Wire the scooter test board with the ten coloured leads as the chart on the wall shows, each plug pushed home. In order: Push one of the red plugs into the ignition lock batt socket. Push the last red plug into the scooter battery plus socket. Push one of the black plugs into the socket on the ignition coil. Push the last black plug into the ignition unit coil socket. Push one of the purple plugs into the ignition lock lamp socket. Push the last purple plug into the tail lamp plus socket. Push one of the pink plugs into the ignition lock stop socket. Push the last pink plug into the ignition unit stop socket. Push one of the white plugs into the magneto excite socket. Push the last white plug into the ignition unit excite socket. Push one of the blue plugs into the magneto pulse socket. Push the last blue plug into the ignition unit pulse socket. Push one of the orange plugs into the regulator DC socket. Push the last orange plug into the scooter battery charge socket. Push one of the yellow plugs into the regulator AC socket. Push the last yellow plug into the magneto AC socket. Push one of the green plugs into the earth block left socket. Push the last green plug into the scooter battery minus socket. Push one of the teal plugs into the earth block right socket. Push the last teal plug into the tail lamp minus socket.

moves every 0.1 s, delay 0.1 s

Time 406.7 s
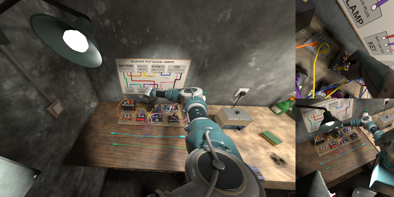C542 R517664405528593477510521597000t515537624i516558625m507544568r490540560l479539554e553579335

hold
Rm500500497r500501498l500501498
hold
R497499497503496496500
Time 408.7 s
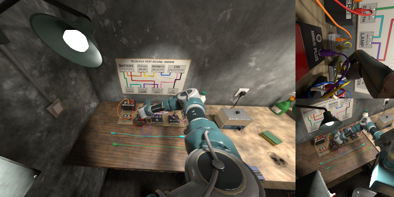C542 R512663401564566539458488590000t515537624i517558625m507545563r490543556l478542551e552581334

hold
R500500499
R500501499
R500502498
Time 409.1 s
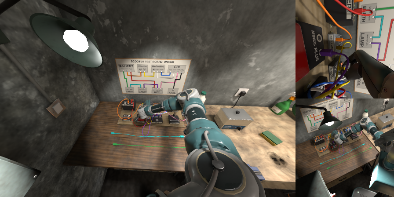C542 R512663402564566539458488590000t514537624i516558625m507545563r490543556l478542551e552581334

R500502498
hold
hold
R502505498t505533483i506467482
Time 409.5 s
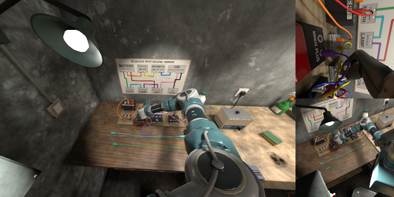C542 R511664402564566539458488590000t514537624i516558625m507545563r490543556l478542551e552581335

R502509497t506535482i507466481
R503512496
R504512495e496503500
R505514494
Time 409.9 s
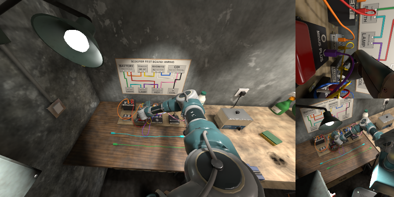C541 R512667401564566539458487590000t511539623i516558626m507545563r490543556l478542551e551583335

R505513495
R505511495
hold
hold
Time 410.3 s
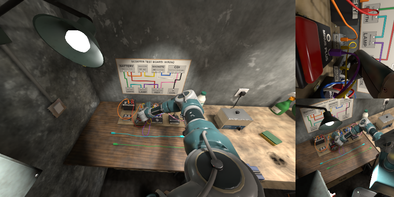C541 R512668402564566540458486590000t509541623i515560626m507545563r490543556l478542551e550583335

R502504497t510528486i507466482r499499501l500500501
R499497498499500500500t508514494i504479491m499500503r500497503l501499503
R495490495t507497500i501496498m500497507r500497508l501498507
R490481490t505491502i499503500m500499506r500499505l500499505
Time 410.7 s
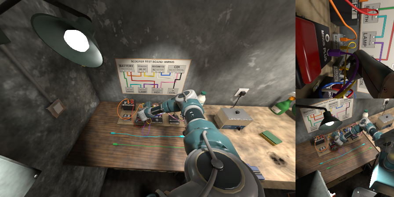C542 R511667400564566539458487590000t512538623i516560626m506544566r490540560l479540554e550582334

R488466488500501500500t504491502r500500503l500499502
R492456487500503500500t501493501m500500502r500500502l500500502
R502453487499505500500t500498500m500500502e514478501
R512456484498506499500m500500502r500500502e519477499
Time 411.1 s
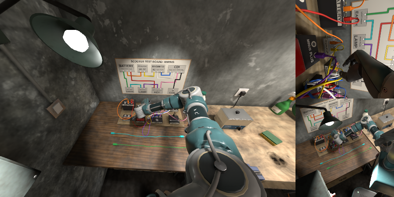C542 R508653397564567538460487591008t516530625i515563626m507543570r490540563l478539558e554578335

R522466475498507499500m500500502r500500502l501500501
R530479466498507500500m499500502r500500502
R534490461498507500500t500501500m499500502
R534496459498507500500
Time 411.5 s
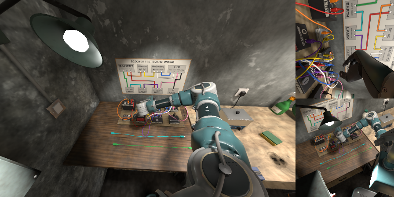C542 R518641385568568529469490594008t515530624i515563626m506543573r490540566l479540559e564571332

R534499459498507499500
R534500459498507499500e526495486
R535502459498506500500e525492485
R535504459498506500500
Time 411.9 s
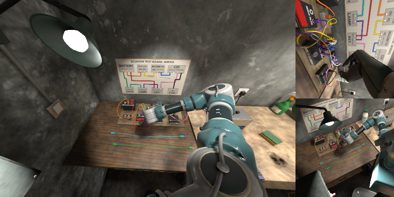C542 R533640368570568521478493597007t515531624i515563626m506543574r490540566l479540559e576568327

R534508459498507500500
R533513460498507499500
R531519463498507500500
R530524464498507500500
